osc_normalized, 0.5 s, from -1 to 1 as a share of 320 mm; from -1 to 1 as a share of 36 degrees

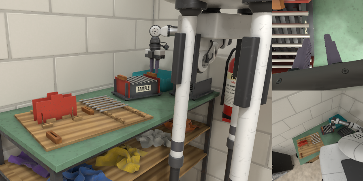R 633 -57 171, 1 -1 -100, -95 -30 0, 26. Base. Camera -523 687 413, 85 -46 -26, -47 -88 2

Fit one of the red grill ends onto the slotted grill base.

[-0.068, 0.414, 0.000, 0.010, 0.003, -0.032, 0.53, 0.000, 0.000, 0.000]
